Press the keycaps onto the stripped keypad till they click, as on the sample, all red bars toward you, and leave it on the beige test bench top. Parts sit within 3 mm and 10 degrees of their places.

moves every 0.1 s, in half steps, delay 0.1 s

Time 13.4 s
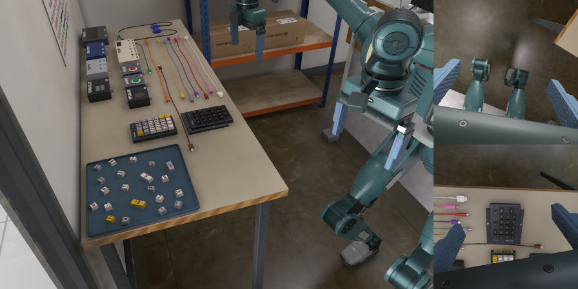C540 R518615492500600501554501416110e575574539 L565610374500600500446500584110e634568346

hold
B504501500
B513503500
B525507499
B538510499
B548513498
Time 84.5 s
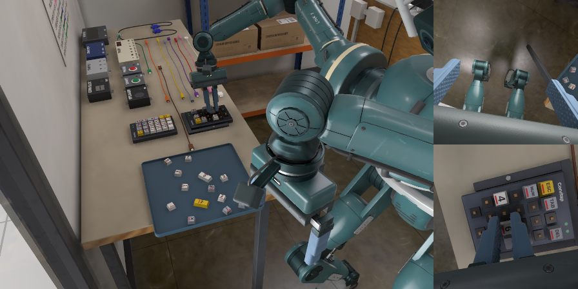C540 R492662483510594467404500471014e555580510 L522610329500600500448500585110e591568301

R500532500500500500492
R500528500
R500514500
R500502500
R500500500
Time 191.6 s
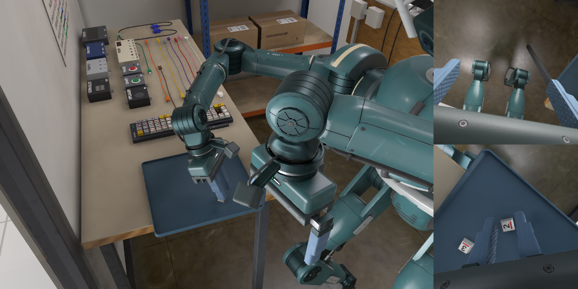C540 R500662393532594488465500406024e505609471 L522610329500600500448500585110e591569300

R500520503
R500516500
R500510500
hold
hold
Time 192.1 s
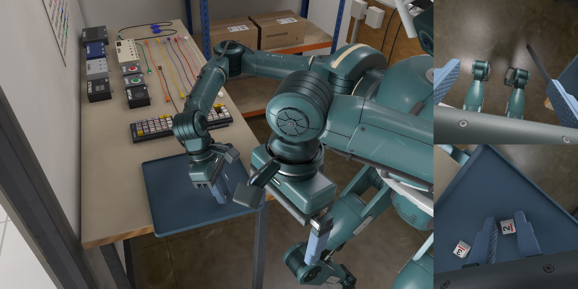C540 R500666393532594489466500406024e505610471 L522610329500600500448500585110e591569300

hold
R500500500500500500494
hold
hold
R500500500500500500494
hold
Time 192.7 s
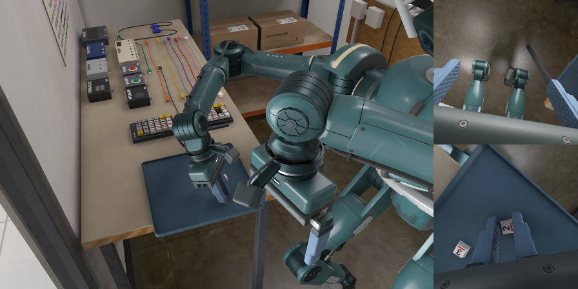C540 R500666393532594489466500406015e505610471 L522610329500600500448500585110e591569300

R500500500500500500495
hold
R500500500500500500495
R500492500
R500478500
R501464516500490500500
R501456540500474500500
R500462572500452500500
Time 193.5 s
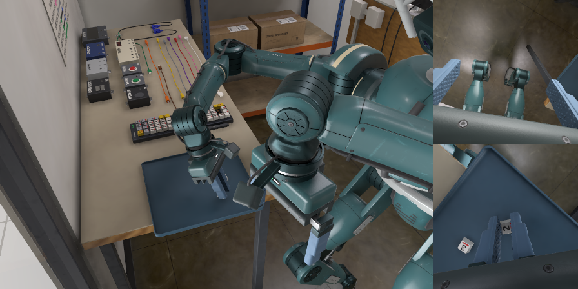C540 R500662394532594490469500405014e506609472 L522610329500600500448500585110e591569300

R500478602500430500500e523494547
R498492620500418500500e528498553
R497498626500414500500e534500556
R496500627500412500500
R495502626501412501500
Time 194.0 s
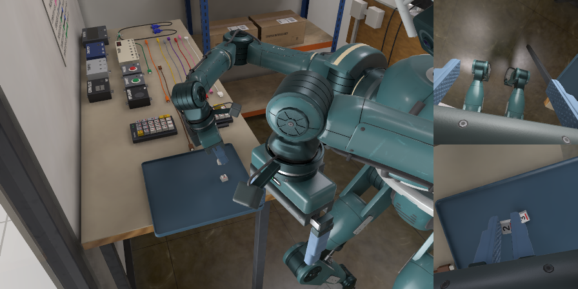C540 R500656425532594512538499408014e515608488 L522610329500600500448500585110e591569300

R493502624501414501500
R493502624503414500500
R493502624501412501500
R492502623501412501500
R491500621501414501500
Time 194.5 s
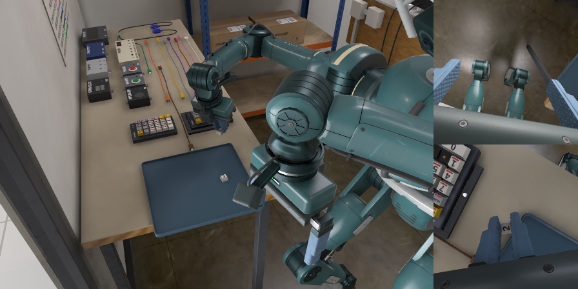C540 R498656455515594530590500457014e529611503 L522610329500600500448500585110e591569300

R491500618501414501500
R492506602501424501500
R495512575501444501500
R498512542501466499500
R499506517501486499500
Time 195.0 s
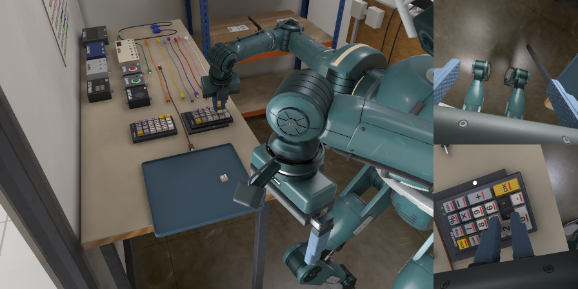C540 R496657483491594533597501525014e555614516 L522610329500600500448500585110e591569300

hold
hold
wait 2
R500506497
R499512496500498500500
R500512497
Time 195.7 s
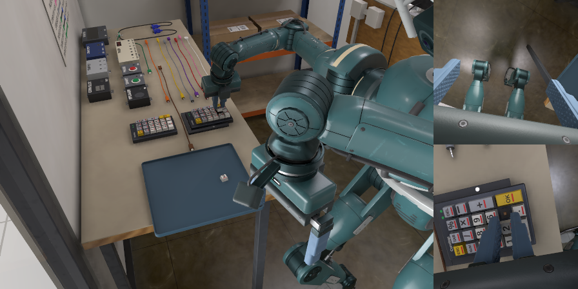C540 R496659485490594533595500530014e557614517 L522610329500600500448500585110e591569300

R500508500
R500506500
hold
R500500500
hold
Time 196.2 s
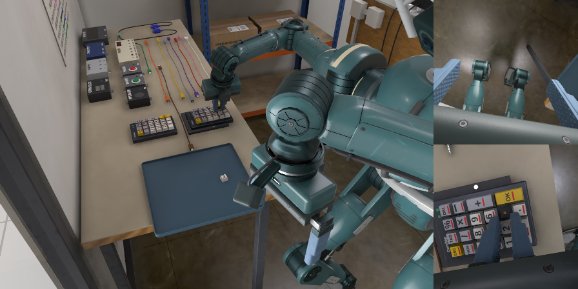C540 R496661484489594533595500531014e558613517 L522610329500600500448500585110e591569300

R500500500500500500510
hold
hold
hold
hold
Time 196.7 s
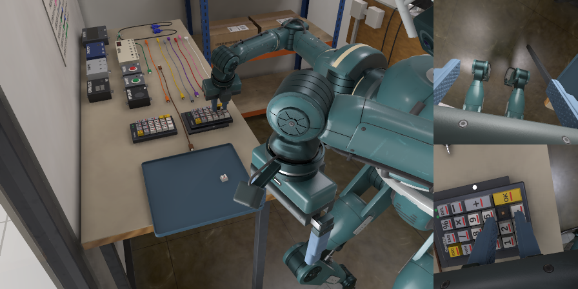C540 R496660485490594533595499531023e558613517 L522610329500600500448500585110e591569300

hold
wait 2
R497500500499500501500
R497490500
R497480494499502501500
R501484477500514500500
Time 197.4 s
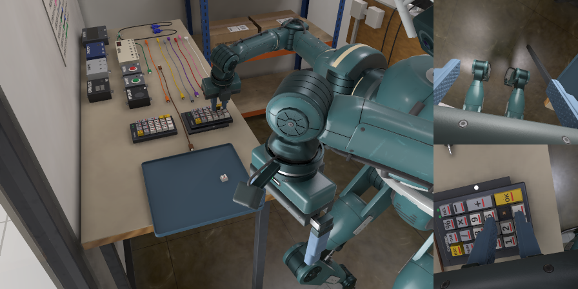C540 R496659485489594532595500531024e558613517 L522610329500600500448500585110e591569300

R504494453501528499500
R506500422501544499500
R510500400500558500500
R510500391500564500500
R510500389500566500500
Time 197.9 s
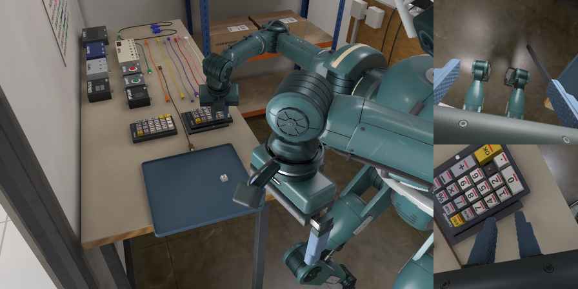C540 R498658466502594534600500494024e541612511 L522610329500600500448500585110e591569300

R510500389499566499500
R509500387499566499500e423490429
R509500387500566500500e432490427
R509500387500566500500e440490427
R508498386500566500500
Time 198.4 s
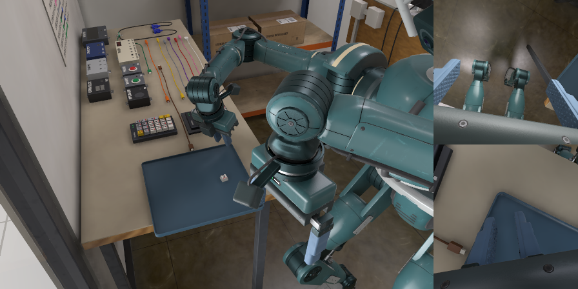C540 R500658435521594527579500438024e518610492 L522610329500600500448500585110e591569300

R507500391500564500500
R506516414499550501500
R503530444499534501500
R500524473500518500500
R500510492
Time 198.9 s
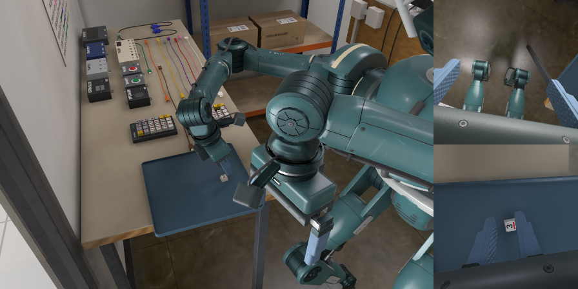C540 R502662413531594516544500410024e508610477 L522610329500600500448500585110e591569300

hold
hold
R499508501
R498516504499498501500
R500518503
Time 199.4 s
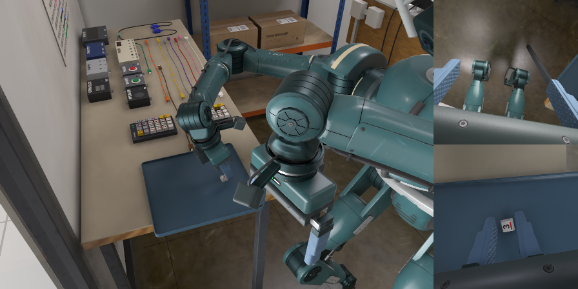C540 R502663413531594515543500410024e507611476 L522610329500600500448500585110e591569300

R500516500
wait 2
R500500500
hold
R500500500500500500494
hold
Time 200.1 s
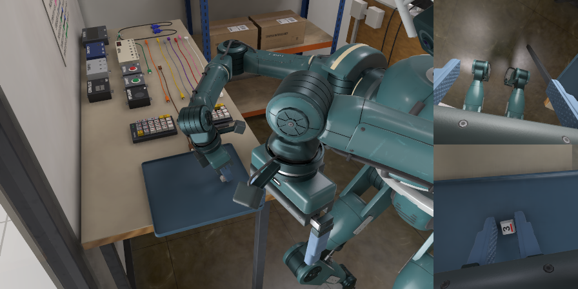C540 R502666413530594515544500410024e508612476 L522610329500600500448500585110e591569300

hold
R500500500500500500494
hold
R500500500500500500495
hold
R500500500500500500495
R500498500
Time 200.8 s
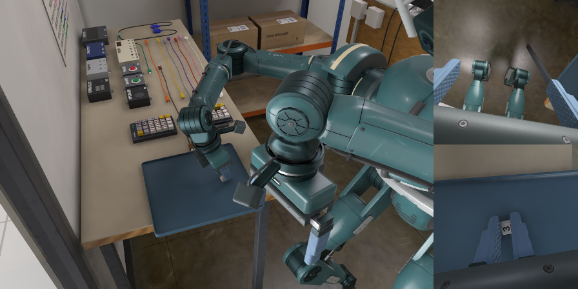C540 R502666413530594515544500410013e508612476 L522610329500600500448500585110e591569300

R500486500
R500470506500498500500
R497460527500486500500
R496458552500472500500
R494470586500456500500
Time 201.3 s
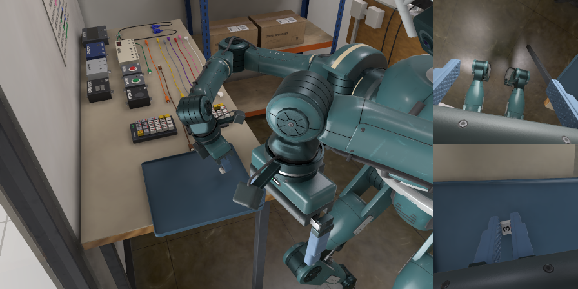C540 R501659417529594517550500414013e508610478 L522610329500600500448500585110e591569300

R491486610500442500500
R489496620501436499500
R488498621501436499500
R489500620501436501500
R489502620501434501500
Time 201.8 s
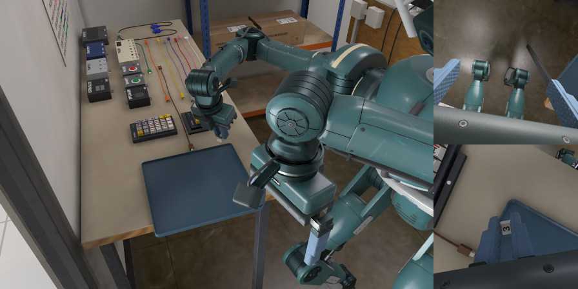C540 R499656447517594529588499452013e521610496 L522610329500600500448500585110e591569300

R488502618501434501500
R487500617500436500500e596510562
R487500617500436500500e603516555 Le499504501
R490502611500438500500e605510545
R491508586501450501500e583496530
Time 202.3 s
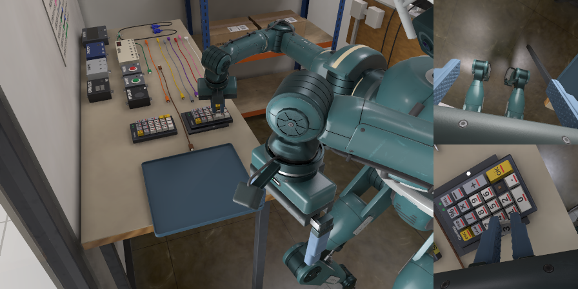C540 R495656478497594533600500510013e546613513 L522610329500600500448500585110e591569301

R493512558503466500500e557490519
R496510528501482501500
R500504508500494500500
hold
hold
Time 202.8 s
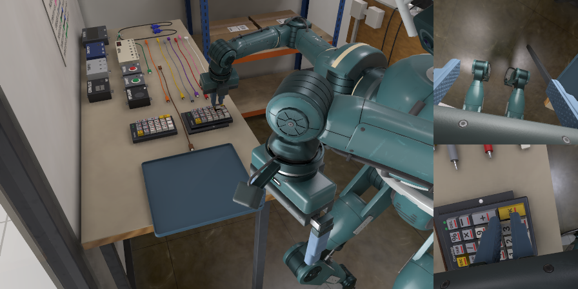C540 R494658489489594533595500531013e560612518 L522610329500600500448500585110e591569300

hold
hold
R499508499
R499514499
R500514500
R500510500
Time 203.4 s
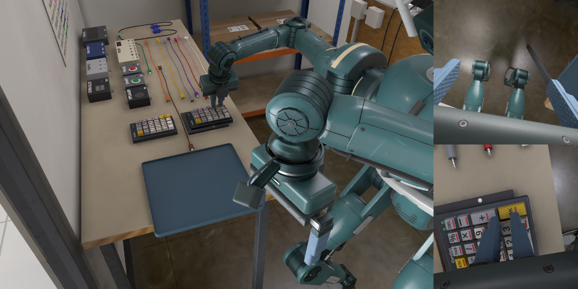C540 R494660489490594533595500531013e559612518 L522610329500600500448500585110e591569300

hold
hold
hold
R500500500500500500510
R500500500500500500509
hold
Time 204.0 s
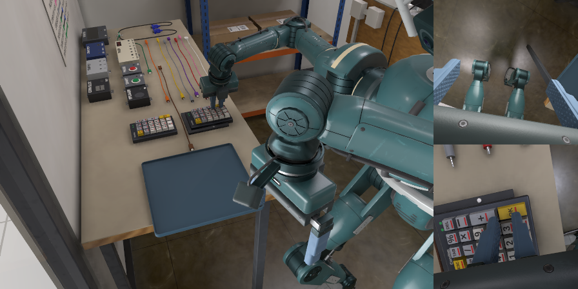C540 R494661489490594533595500531021e559612518 L522610329500600500448500585110e591569300

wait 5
R499494501
R500482500
R500480500
hold
hold
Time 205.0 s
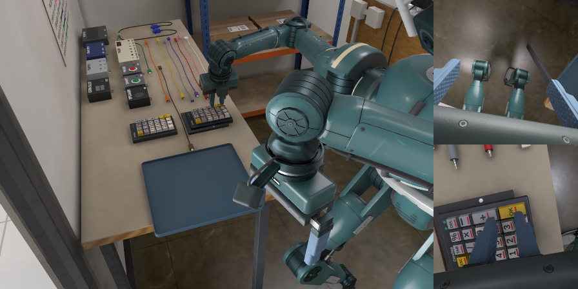C540 R494658489490594533595500531022e559612518 L522610329500600500448500585110e591569300

hold
R503502495500500500494
R505504488
R505504485500500500494
R504504486
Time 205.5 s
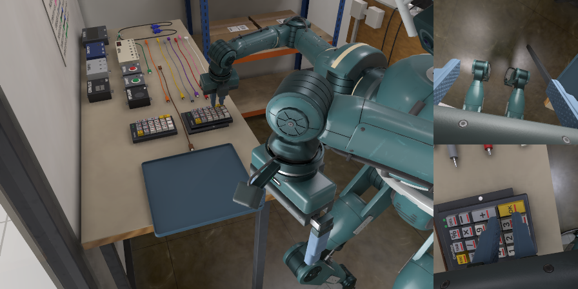C540 R495658488490594533595500531016e559611517 L522610329500600500448500585110e591569300

R504504486500500500497
R504504486
R503508492500500500497
R500512497
R500518500
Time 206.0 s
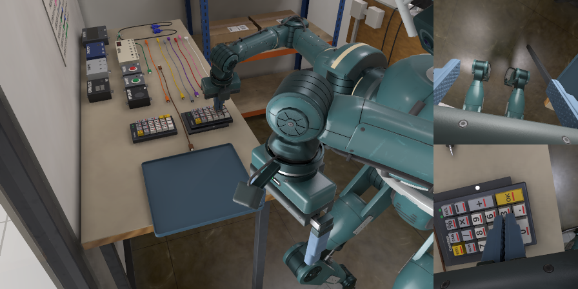C540 R496660484490594533595500531000e557611517 L522610329500600500448500585110e591569300

R500522500
R500528500
R500534500
R500536500
R500532500
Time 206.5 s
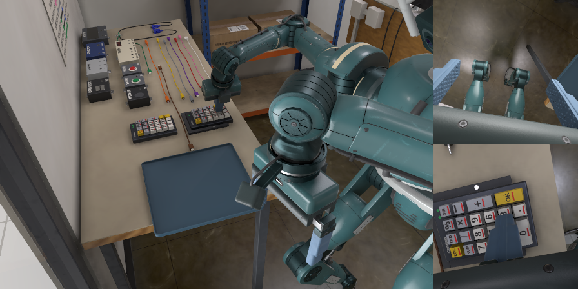C540 R496661485488593534595501531000e557611517 L523609329500600500448500585110e591569300

R500512500e500510500
R500490503
R495486518
R491490532
R492504524
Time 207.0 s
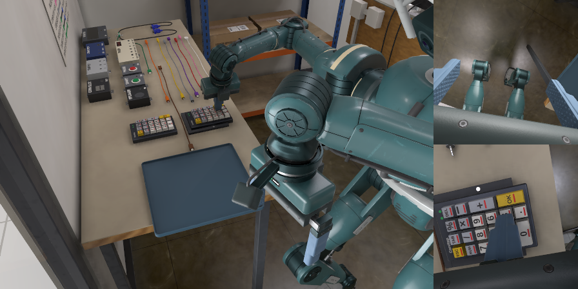C540 R495659486490594533595500531000e558612517 L522610329500600500447500585110e591569300

R497512508
R500518500
R501522499
R500528500
R500536500
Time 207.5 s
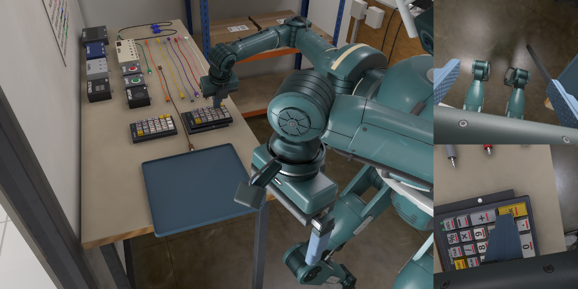C540 R494661489489594533595501531000e559611518 L522609329500600500448500585110e591569300

hold
R500532500
R500512500
R496490496
R472486472
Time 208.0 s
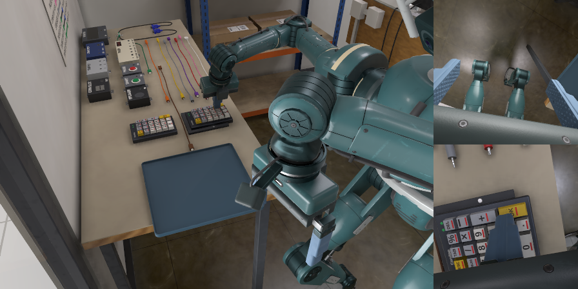C540 R494661489489594533595500531000e559611518 L522610329500600500448500585110e591569300

R449490449
R460504458
R487512485
R500518500
R500522500
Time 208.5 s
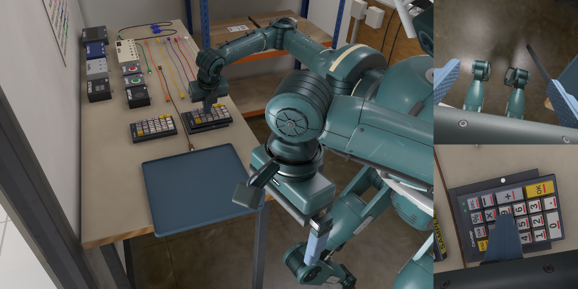C540 R487660481490594533595500531000e548611514 L522610329500600500448500585110e591569300

R500528500
R500534500
R501536501
R501532501e500506503
R501510501e500510500
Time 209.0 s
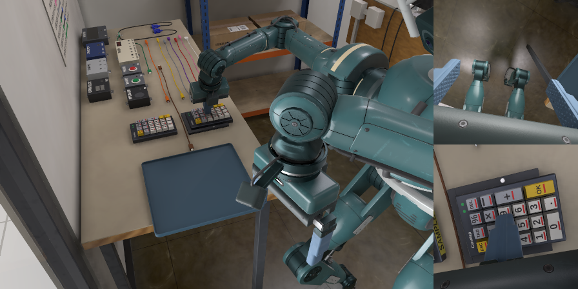C540 R487661481488593534595501531000e548610514 L523609329500600500448500585110e591569300

R500490500
R500486500
R501488501
hold
hold
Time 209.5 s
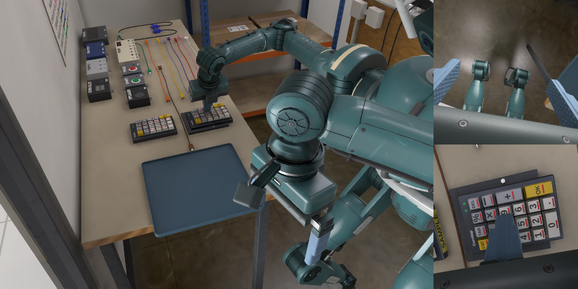C540 R487659481490594533595500531000e548612514 L522610329500600500447500585110e591569300

R483500493
R468502488
R474508491
R490512498
R500518500
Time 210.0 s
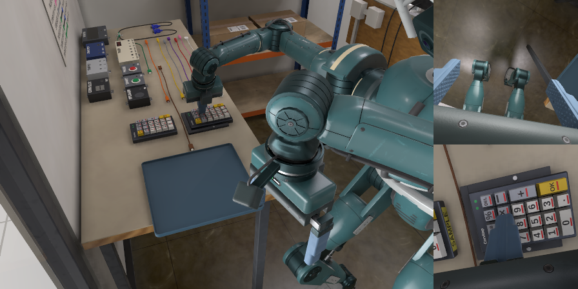C540 R482660480490594533595500531000e544611512 L522610329500600500448500585110e591569300

R501522499
R501528499
R500534500
R501536499
R500532500
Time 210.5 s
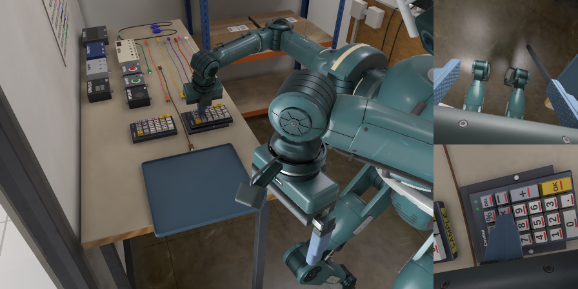C540 R482661480488593533595501531000e544611512 L523609329500600500448500585110e590569300

R500510500
R499490499
R483486493
R471490489
R478504493
